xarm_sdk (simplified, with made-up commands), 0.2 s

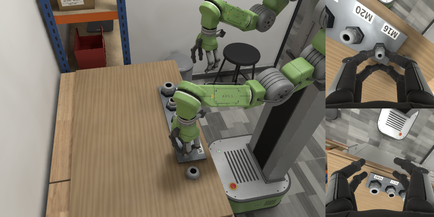R 349 -101 133, 0 0 -100, -39 92 0, 65, tips 18 -40 147, 18 40 147, -18 40 147, -18 -40 147. L 526 264 58, 0 0 -100, -49 87 0, 16, tips 19 16 146, 18 -16 146, -18 -6 142, -18 6 142. Base. Camera 709 789 832, -14 -68 -72, -98 19 1
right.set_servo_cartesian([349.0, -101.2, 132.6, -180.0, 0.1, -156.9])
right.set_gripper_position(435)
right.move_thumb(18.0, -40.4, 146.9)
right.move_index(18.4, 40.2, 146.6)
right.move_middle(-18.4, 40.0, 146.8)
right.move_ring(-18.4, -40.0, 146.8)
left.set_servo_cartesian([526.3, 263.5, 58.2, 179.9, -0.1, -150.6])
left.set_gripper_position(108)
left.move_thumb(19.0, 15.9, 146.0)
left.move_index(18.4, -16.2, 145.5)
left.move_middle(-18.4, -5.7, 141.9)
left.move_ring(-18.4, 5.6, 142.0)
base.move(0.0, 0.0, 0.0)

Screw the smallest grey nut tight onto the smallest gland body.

right.set_servo_cartesian([349.0, -100.9, 132.6, -180.0, 0.1, -156.9])
right.move_thumb(18.1, -40.5, 146.9)
right.move_index(18.4, 40.2, 146.7)
right.move_middle(-18.4, 40.8, 146.5)
left.set_servo_cartesian([528.3, 258.4, 55.5, 179.9, -0.1, -166.6])
left.set_gripper_position(8)
left.move_thumb(18.7, 0.4, 138.9)
left.move_index(18.4, 5.6, 136.5)
left.move_middle(-18.4, 4.6, 137.1)
left.move_ring(-18.4, -4.1, 137.6)
